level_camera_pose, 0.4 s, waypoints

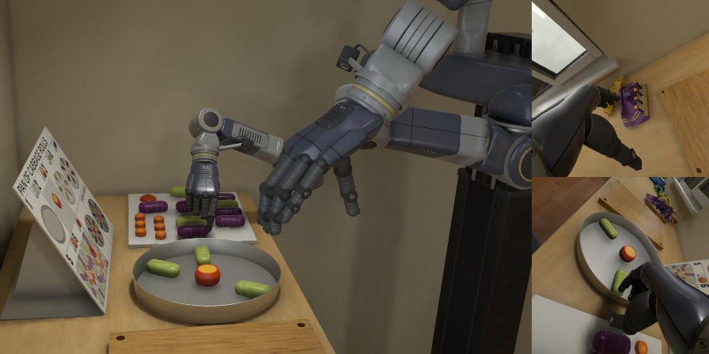R -100 602 1419, 0 100 0, 8 0 -100, 23, tips 15 20 124, 15 73 125, 6 43 74, -10 40 66, -21 39 59. L 69 288 724, 0 100 0, 91 0 42, 96, tips 15 12 123, 21 -106 124, 4 -106 125, -13 -107 122, -28 -104 102. Base. Camera 675, 2 32 95, 100 -5 0
R475650605500600500508500400023t500500500i500500500m500500500r500500500l500500500 L517572431500600500591500542096t500500500i500500500m500500500r500500500l500500500 B500500500

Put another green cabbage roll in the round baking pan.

R461653631499600500525500403023
